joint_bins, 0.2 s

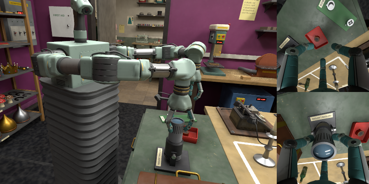R joints 97 7 -99 62 -114 104 130, 598 -19 181, 1 0 -100, 31 95 0, 57, tips 0 -35 146, 34 16 147, -28 24 146. L joints 93 39 -83 84 -132 124 104, 564 256 224, 0 0 -100, -22 98 0, 54, tips 0 35 146, 31 -18 147, -30 -17 146. Torso joints 429. Base. Camera 792 -657 566, -49 80 -35, 85 53 4

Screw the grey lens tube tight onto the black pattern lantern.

130 128 128 127 129 130 126 132 128 120 128 134 133 128 118 131 128 128 128 128 128 128 128 128 98 128 128 128 128 128 128 128 128 128 128 128 128 128
